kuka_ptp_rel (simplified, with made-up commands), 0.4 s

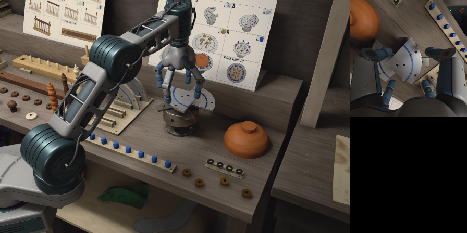R joints 29 -58 42 48 -42 90 -64, 590 191 170, 0 0 -100, -71 71 0, 112, tips 0 -66 158, 66 0 158, 0 66 158, -66 0 158. Torso joints 573. Base. Camera 306 -744 786, 22 77 -60, 96 -28 0

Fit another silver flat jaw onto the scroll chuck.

PTP_REL {A1 5.94, A2 -6.45, A3 7.10, A4 -7.13, A5 -3.25, A6 -0.23, A7 2.52}
GRIP(112.3)
